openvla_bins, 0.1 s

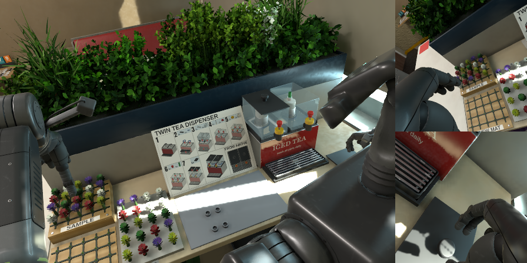R 683 92 1129, 13 81 57, -32 -51 80, 45, tips 15 17 125, 24 77 125, 6 78 126, -10 41 66, -21 39 60. L -278 91 562, 13 81 57, 51 44 -74, 96, tips 15 12 123, 21 -106 124, 4 -106 125, -13 -107 122, -28 -104 102. Base. Camera 1670, -13 -82 -56

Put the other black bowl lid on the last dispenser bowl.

128 133 132 128 128 128 121 128 128 128 128 128 128 128 128 128 128 128 128 128 128 128 128 128 128 128 128 128 255 128 128 128 128 128 128 128 128 128 128 128 128 128 128 128 128 128 128
